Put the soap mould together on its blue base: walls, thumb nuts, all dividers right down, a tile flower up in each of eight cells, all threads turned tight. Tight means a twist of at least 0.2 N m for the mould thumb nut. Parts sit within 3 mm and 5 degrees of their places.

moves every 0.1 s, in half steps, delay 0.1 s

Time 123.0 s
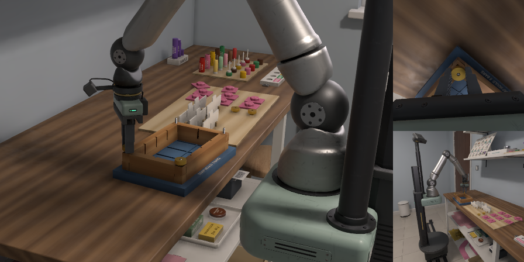C521 R466644587500600500500500600024e521517563

R500502500500610500500
R500500500500610500500
R500500500500612500500
R500502500500612500500
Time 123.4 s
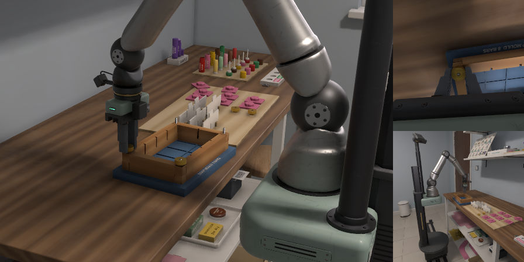C521 R466644587500600500568500573024e519518557

R500502500500610500500
R500502500500612500500
R500502500500612500500
R500500500501612499500
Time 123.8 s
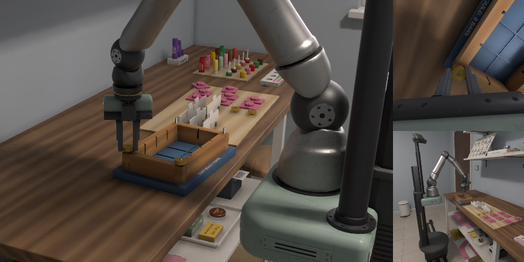C521 R466644587500600500600500496024e516519550

R500500500501610499500e480512458
R500502500500610500500
R500502500500612500500
R500502500500612500500
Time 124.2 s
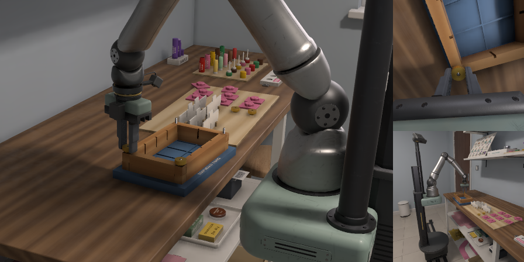C521 R466644587500600500562500421024e512522542

R500502500500610500500
R500500500500610500500
R500500500500612500500
R500500500500608500500
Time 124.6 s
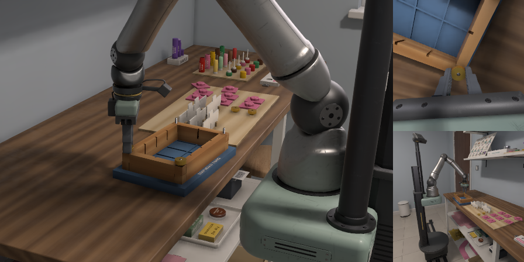C521 R466644587500600500481500402024e508525533

R500500500501586499500
R500500500500558500500
R500500500500530500500
R500500500500510500500
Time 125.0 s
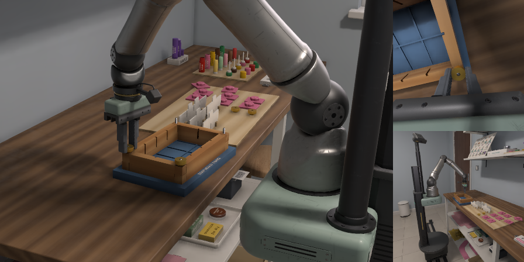C521 R466644587500600500438500422024e505528529

hold
hold
R500500500500498500512
hold
R500500500500500500500
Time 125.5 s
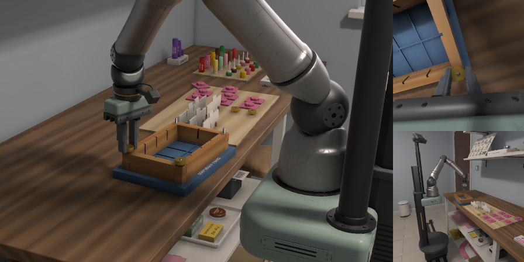C521 R466644587500600500437500422036e505528529

hold
R500500500500488500500
R500500500500466500500
R500500500500438500500
